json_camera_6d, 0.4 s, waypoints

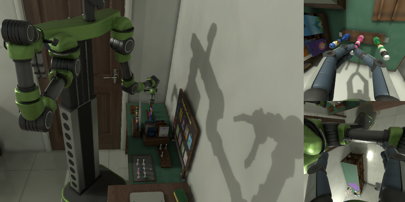R -434 -165 989, -7 50 86, 4 86 -50, 126, tips 0 -75 146, 12 74 147, -12 74 147. L -3 11 2249, -7 94 34, -10 -34 93, 0, tips 0 8 145, 12 -6 146, -12 -10 147. Base. Camera 2165, 9 -82 -56
{"right": {"position": [-0.434, -0.165, 0.989], "rotation": [0.997, 0.004, 0.078, 0.035, 0.865, -0.501], "gripper": 0.126, "thumb": [0.000, -0.075, 0.146], "index": [0.012, 0.074, 0.147], "middle": [-0.012, 0.074, 0.147]}, "left": {"position": [-0.003, 0.011, 2.249], "rotation": [-0.992, -0.035, -0.121, -0.101, -0.345, 0.933], "gripper": 0.000, "thumb": [0.000, 0.008, 0.145], "index": [0.012, -0.006, 0.146], "middle": [-0.012, -0.010, 0.147]}, "base": [0.000, 0.000, 0.000]}

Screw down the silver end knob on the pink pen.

{"right": {"position": [-0.434, -0.165, 0.989], "rotation": [0.997, 0.004, 0.078, 0.036, 0.865, -0.500], "gripper": 0.126, "thumb": [0.000, -0.075, 0.146], "index": [0.012, 0.074, 0.147], "middle": [-0.012, 0.074, 0.147]}, "left": {"position": [-0.001, 0.010, 2.250], "rotation": [-0.932, -0.273, 0.237, 0.314, -0.287, 0.905], "gripper": 0.000, "thumb": [0.000, 0.001, 0.142], "index": [0.012, -0.002, 0.144], "middle": [-0.012, -0.002, 0.144]}, "base": [0.000, 0.000, 0.000]}
